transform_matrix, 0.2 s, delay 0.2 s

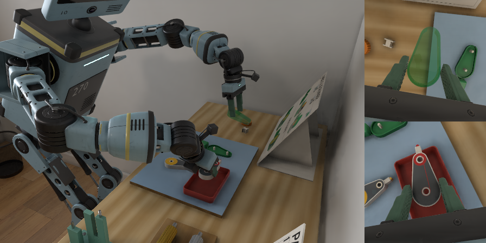R 668 -223 877, 21 56 -80, 94 -34 1, 46. L 704 109 936, 20 -6 -98, -30 -95 -1, 55. Base. Camera 813 -948 1419, -27 85 -46, 95 31 2
right matrix: 0.272 0.939 0.211 0.668 0.757 -0.344 0.556 -0.223 0.594 0.008 -0.804 0.877; gripper: 0.046
left matrix: 0.934 -0.297 0.201 0.704 -0.291 -0.955 -0.057 0.109 0.209 -0.005 -0.978 0.936; gripper: 0.055
base: 0.000 0.000 0.000

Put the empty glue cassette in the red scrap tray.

right matrix: 0.140 0.983 0.122 0.668 0.793 -0.185 0.580 -0.245 0.593 0.015 -0.805 0.838; gripper: 0.032
left matrix: 0.934 -0.297 0.200 0.704 -0.291 -0.955 -0.057 0.109 0.208 -0.005 -0.978 0.936; gripper: 0.040
